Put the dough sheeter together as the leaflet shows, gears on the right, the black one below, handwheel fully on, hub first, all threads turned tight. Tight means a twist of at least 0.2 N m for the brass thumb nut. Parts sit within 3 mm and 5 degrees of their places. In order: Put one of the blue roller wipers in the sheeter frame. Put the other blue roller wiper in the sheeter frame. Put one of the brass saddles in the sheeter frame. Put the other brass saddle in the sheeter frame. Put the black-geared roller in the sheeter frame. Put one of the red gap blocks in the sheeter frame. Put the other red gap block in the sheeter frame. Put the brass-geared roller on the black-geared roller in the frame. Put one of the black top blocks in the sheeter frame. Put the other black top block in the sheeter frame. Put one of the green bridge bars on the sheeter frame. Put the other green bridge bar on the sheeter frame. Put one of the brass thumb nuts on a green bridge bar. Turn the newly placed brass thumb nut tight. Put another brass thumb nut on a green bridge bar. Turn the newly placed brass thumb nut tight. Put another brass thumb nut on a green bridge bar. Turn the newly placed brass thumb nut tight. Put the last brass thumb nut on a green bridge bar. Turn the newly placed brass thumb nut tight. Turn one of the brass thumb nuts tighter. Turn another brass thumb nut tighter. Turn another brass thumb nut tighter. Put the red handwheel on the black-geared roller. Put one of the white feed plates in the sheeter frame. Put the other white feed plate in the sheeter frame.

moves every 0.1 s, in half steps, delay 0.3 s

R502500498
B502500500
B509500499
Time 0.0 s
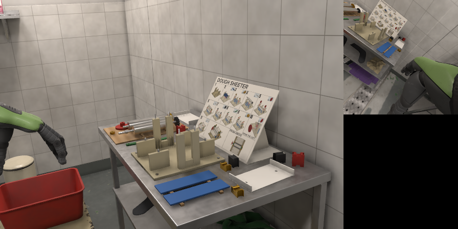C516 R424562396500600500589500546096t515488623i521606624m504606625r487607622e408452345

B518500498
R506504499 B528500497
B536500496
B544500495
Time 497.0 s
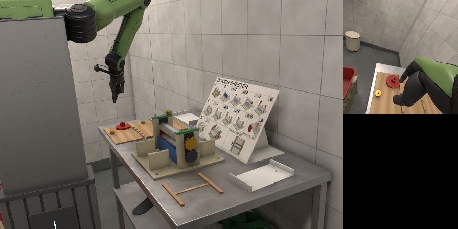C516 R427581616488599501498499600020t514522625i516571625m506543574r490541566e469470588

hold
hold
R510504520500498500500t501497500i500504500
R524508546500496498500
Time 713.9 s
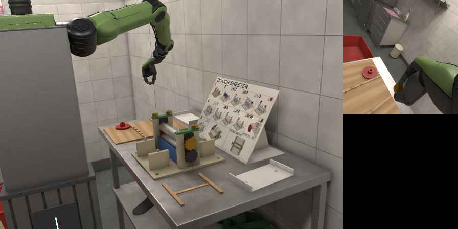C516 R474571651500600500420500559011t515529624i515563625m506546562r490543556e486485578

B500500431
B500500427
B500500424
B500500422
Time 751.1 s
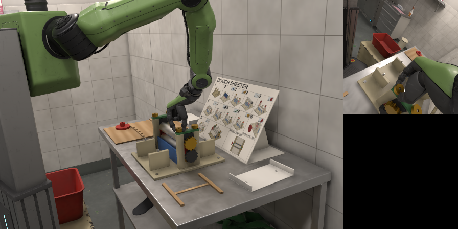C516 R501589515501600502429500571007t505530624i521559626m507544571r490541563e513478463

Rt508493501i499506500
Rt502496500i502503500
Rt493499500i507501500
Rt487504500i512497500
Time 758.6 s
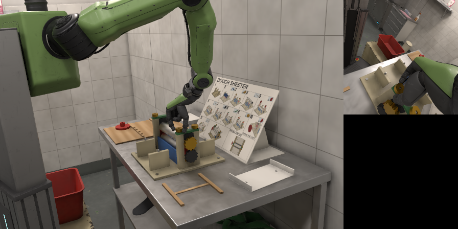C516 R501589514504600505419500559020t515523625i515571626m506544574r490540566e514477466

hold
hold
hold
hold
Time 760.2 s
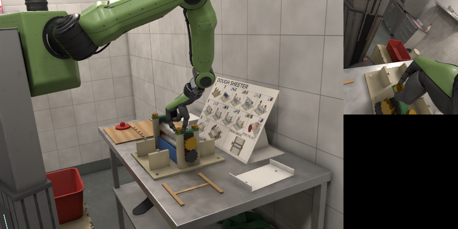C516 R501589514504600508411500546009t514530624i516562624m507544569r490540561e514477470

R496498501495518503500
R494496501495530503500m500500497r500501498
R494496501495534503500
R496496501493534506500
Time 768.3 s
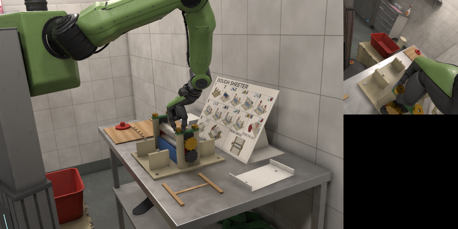C516 R500589514499600500434500575011t508527623i515559627m506545563r490543556e513479462

R504500499496534509500t516514496i500479492
R503500497495526507500t515513497i499481493
Rt508514496i500481493
R513500501t500510497i503479491
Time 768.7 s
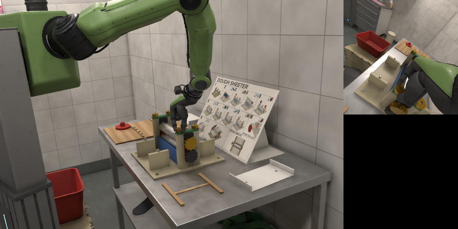C516 R501589515490599496457499590010t511527624i519559627m506545563r490543556e513481457

Rt498509497i504481492
Rt496508498i503482493
R514498497502502498500
Rt495506498
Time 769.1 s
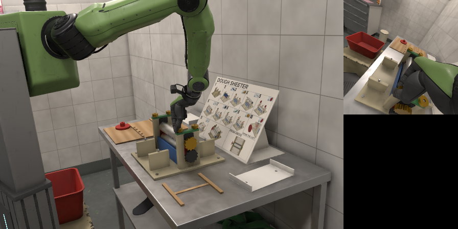C516 R499589515486599495464500593002t523534622i516556626m506545563r490543556e513481456

Rt496505498i502484494
Rt496504499i502486495
Rt496503499i502487495
R503502497500500500500
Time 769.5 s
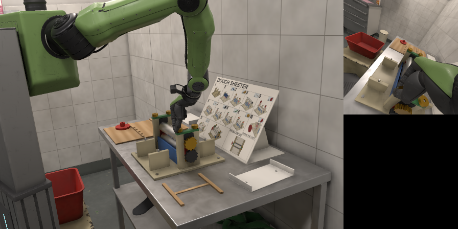C516 R499589514486599495464499593001t522534623i516556626m506545563r490543556e513481455

Rt496503499
Rt496506499i502487496
Rt497507499i502486496
R499500496500500500500
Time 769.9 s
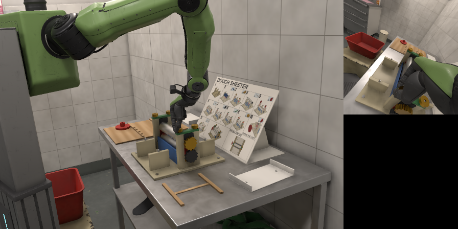C516 R499589514486599495464499593001t520534623i516554625m506545563r490543556e513481455

Rt497507498
Rt498509497i502487495
Rt498507498i502491496
Ri501498496
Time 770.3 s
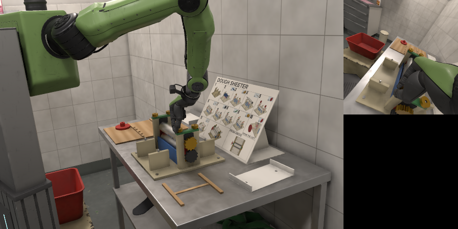C516 R498589514485599495464499593000t519535623i517550625m506545563r490543556e513481456

Ri501498497
R500500498500500500500
hold
hold
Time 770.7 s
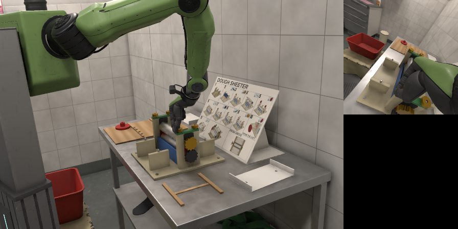C516 R498589514485599495464499593000t519537623i518548623m506545563r490543556e513481456

hold
Ri500497499
Rt498499500i499504501m500499503r500499503
Rt497490501i498515502m500499504r500499505
Rt497485502i498521502m500499506r500498509
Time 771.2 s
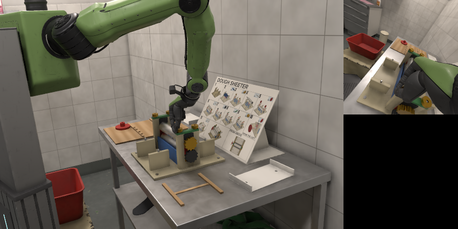C516 R498589514485599495464499593000t518537622i518549623m506545563r490543556e513482455

Rt497486502i498518502r500498507
Ri499509501m500500503r500499505
Rt500497500m500500502
Rm500500502
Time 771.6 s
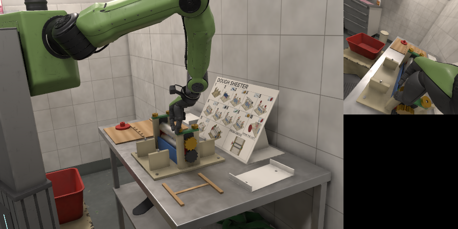C516 R498589514485599495464499593017t515525624i515569625m507544568r490540564e513482456

Rm500500502
Rm500500502
Rm500500502
Rm500500502
Rm500500502
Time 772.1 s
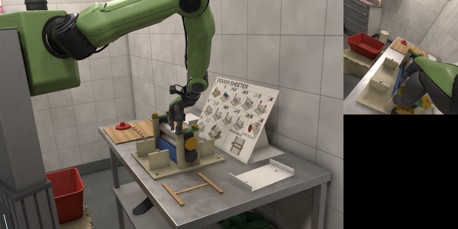C516 R498589514485599495464499593021t515522624i515571626m507544573r490540566e513481456

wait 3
R502500498
R512498499503492493500
R522498499504482489500
R518498498504478489500
R505498497504478491500
R502500498504478491500
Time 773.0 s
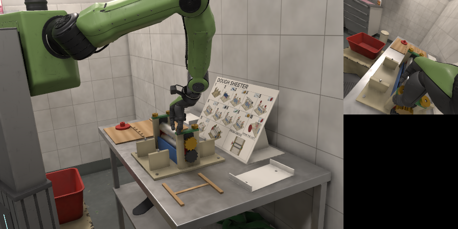C516 R500589514488599496460499591021t515522624i515571626m507543574r490540566e513481457

R501500496504476491500
R501500496505476493500
R502498498505478493500
R500498498505478493500
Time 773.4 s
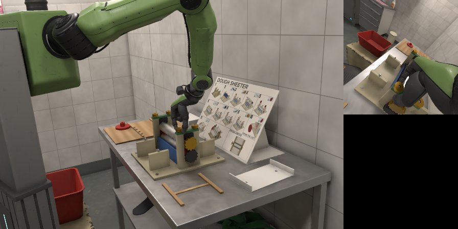C516 R503589514495600497447500585021t515522624i515571626m507543574r490540566e513480459

R500500498505478493500
R502498498505476495500
R502498498505476495500
R500498498505478495500
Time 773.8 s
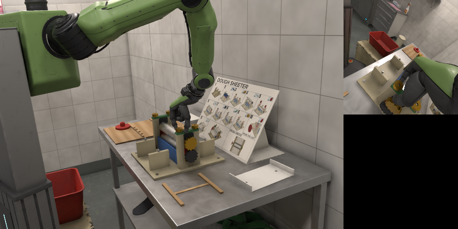C516 R503589514502600501431501572021t515522624i515571626m507543574r490540566e514478463

R500498500505478495500
R500498500505476495500
R502500498505478495500i500499499
R500500498503488497500
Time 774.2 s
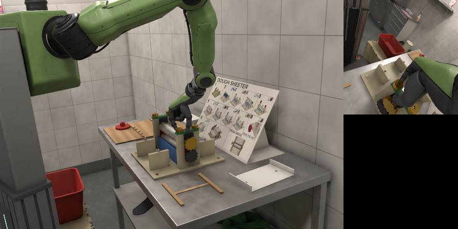C516 R504589514505600504421501561021t515522624i515572626m507543574r490540566e514477466

hold
Rt500501500i500498500
R500498498500500500500
R497500497
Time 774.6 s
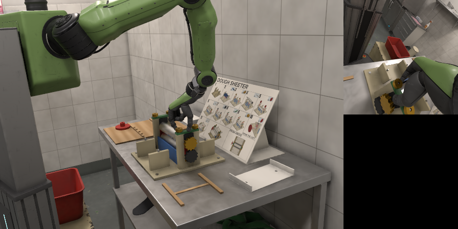C516 R504589515507599509413502549021t515522624i515572625m507544574r490540566e514476469

R487500495498498502500
R478500492497498505500i501497500
R482500494i500498500
Ri500501500
